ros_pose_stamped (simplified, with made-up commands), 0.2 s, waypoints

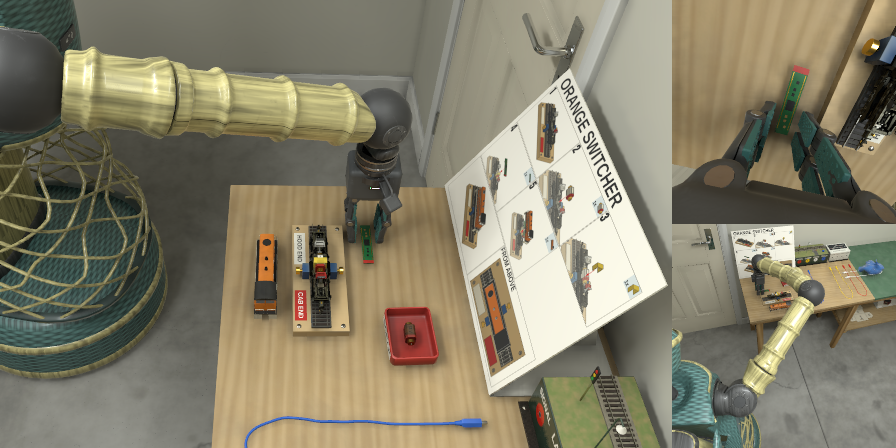R 837 -285 840, 0 0 -100, -98 -22 0, 33. Camera 871 -1079 1715, -7 67 -74, 98 18 7
pose: {position: {x: 0.8367, y: -0.2853, z: 0.8401}, orientation: {x: -0.781, y: 0.625, z: 0.003, w: 0.001}}
gripper: {position: 0.0332}

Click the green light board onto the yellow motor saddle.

pose: {position: {x: 0.8369, y: -0.2849, z: 0.8400}, orientation: {x: -0.781, y: 0.625, z: 0.003, w: 0.001}}
gripper: {position: 0.0001}
